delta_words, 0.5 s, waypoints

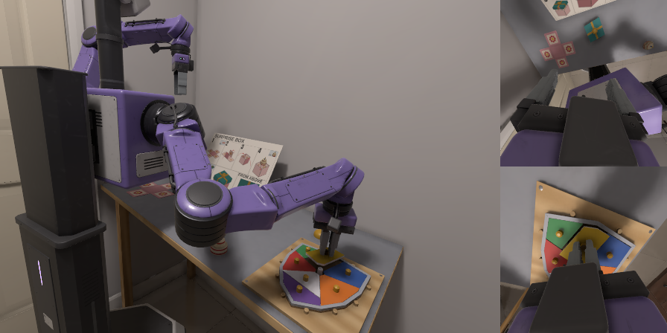R 233 346 542, 2 99 12, 98 0 -19, 11. L -267 -42 907, 0 100 0, 42 0 -91, 94. Base. Camera 399, 2 24 97, 100 -8 0

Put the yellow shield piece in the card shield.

R down 17 tipaway 0 close 11 L right 0 tipaway 0 B500500500
